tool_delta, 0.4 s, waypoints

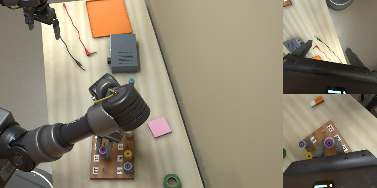R -95 1219 602, -18 87 -46, -93 0 36, 29. L -342 1032 1028, 0 100 0, -91 0 40, 110. Camera 1290, 3 81 58, 100 -4 0

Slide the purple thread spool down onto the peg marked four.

R483469452500500500471 L500500500
